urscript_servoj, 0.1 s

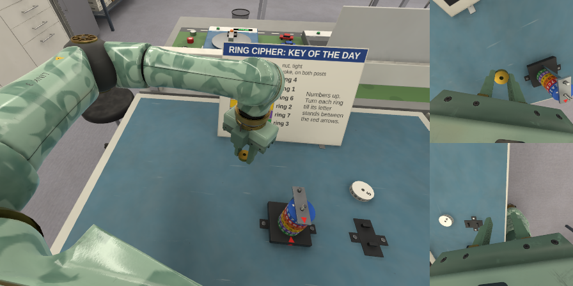R joints 129 91 -124 124 -127 109 -124, 339 -423 188, 0 -1 -100, -84 -54 1, 41. L joints 88 29 -91 105 116 -106 93, 439 93 140, -1 0 -100, -29 -96 0, 27. Torso joints 347. Base. Head 25 51. Camera 132 32 558, 57 27 -77, 42 -91 0
servoj([2.2450, 1.5965, -2.1606, 2.1725, -2.2151, 1.8999, -2.1683]) # right
rq_move(160) # right
servoj([1.5404, 0.5030, -1.5821, 1.8342, 2.0216, -1.8472, 1.6215]) # left
rq_move(192) # left
set_torso([0.347])
set_base([0.000, 0.000, 0.0000])
set_head([0.4346, 0.8853])

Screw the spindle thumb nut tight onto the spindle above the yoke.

servoj([2.2451, 1.5982, -2.1604, 2.1723, -2.2145, 1.8994, -2.1699]) # right
servoj([1.5979, 0.3494, -1.5990, 1.7666, 2.0724, -1.8471, 1.7228]) # left
rq_move(216) # left
set_base([0.000, 0.000, 0.0005])
